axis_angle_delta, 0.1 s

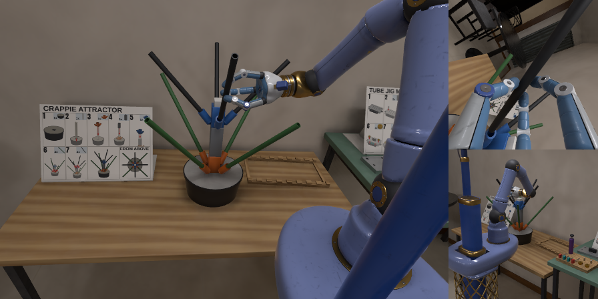R 417 268 470, -5 99 -11, 79 10 60, 21, tips 0 -15 147, 17 11 147, -17 10 147. Base. Camera -218 419 704, 82 -20 -53, -19 -98 8

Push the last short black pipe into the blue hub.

position: 0.4 0.1 -0.2; gripper: 0.6; thumb: 0.0 1.6 -0.8; index: -0.5 -1.1 -0.4; middle: 0.5 -1.1 -0.4
base: 0.0 0.0 0.0
